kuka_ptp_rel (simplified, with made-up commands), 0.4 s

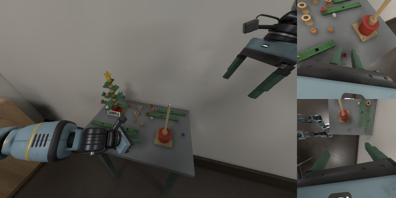R joints 157 54 -104 91 -55 97 -50, 492 -296 1139, 0 26 -97, 100 0 0, 110. L joints 107 46 -102 125 -139 42 45, 475 61 841, 43 -56 -71, -80 -60 0, 29. Torso joints 383. Base. Head 0 38. Camera 209 0 1298, 79 0 -62, 0 -100 0

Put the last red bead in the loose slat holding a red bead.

R: PTP_REL {A1 0.12, A2 -0.02, A3 0.06, A4 -0.05, A5 0.04, A6 0.10, A7 0.03}
L: PTP_REL {A1 -1.85, A2 -0.57, A3 -1.53, A4 -1.76, A5 -3.51, A6 -1.81, A7 1.20}
SET_torso({t1 -0.8})
